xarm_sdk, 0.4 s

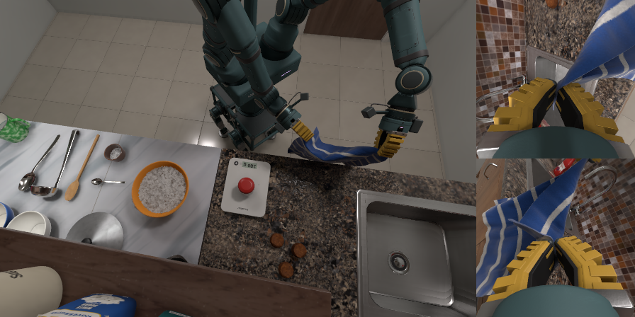R 534 -145 174, 95 19 -26, 32 -39 87, 0. L 715 -45 250, 50 -56 -66, -43 51 -75, 0. Camera 667 -504 840, -29 17 -94, 58 81 -3
right.set_servo_cartesian([534.0, -145.2, 173.6, 106.6, -25.4, 94.3])
right.set_gripper_position(1)
left.set_servo_cartesian([715.4, -44.6, 249.6, -131.7, 0.8, -139.1])
left.set_gripper_position(0)

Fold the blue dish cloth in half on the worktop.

right.set_servo_cartesian([514.6, -185.3, 214.3, 109.1, -35.7, 106.5])
right.set_gripper_position(0)
left.set_servo_cartesian([693.3, -20.2, 269.5, -134.2, 2.0, -142.7])
